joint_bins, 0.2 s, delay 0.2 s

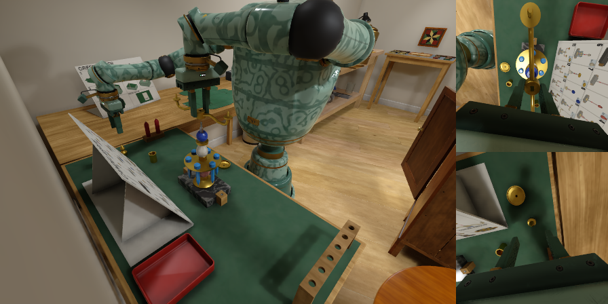R joints 51 45 -39 77 97 -118 -124, 527 -397 134, 2 -1 -100, 0 -100 1, 54. L joints 105 13 -94 103 131 -105 25, 398 -3 296, 0 2 -100, 99 -13 0, 29. Torso joints 352. Base. Camera 756 485 546, -59 -60 -54, -73 69 3

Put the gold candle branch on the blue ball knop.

128 128 128 128 128 128 127 125 127 126 128 127 127 128 127 0 128 128 128 128
